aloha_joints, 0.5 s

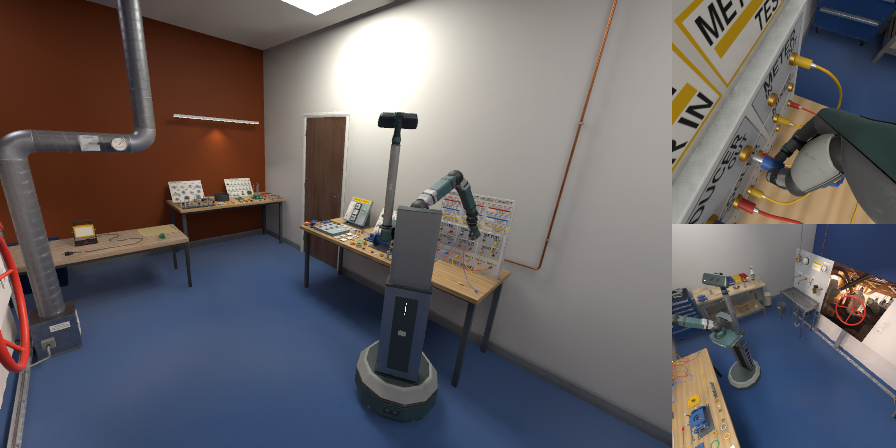R joints 43 50 91 18 94, 551 -408 1062, 65 22 -73, -42 -70 -58, 2, tips 16 36 124, 17 60 126, 7 46 62. Torso joints 855. Base. Camera -1689 20 1711, 92 27 -28, 29 -95 5
[0.744, 0.876, 1.586, 0.308, 1.638, 0.02, 0.016, 0.036, 0.124, 0.017, 0.060, 0.126, 0.007, 0.046, 0.062, 0.855, 0.000, 0.000, 0.000]

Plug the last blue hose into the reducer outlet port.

[0.741, 0.898, 1.542, 0.330, 1.642, 0.00, 0.019, 0.052, 0.118, 0.019, 0.043, 0.119, 0.007, 0.046, 0.063, 0.855, 0.000, 0.000, 0.000]
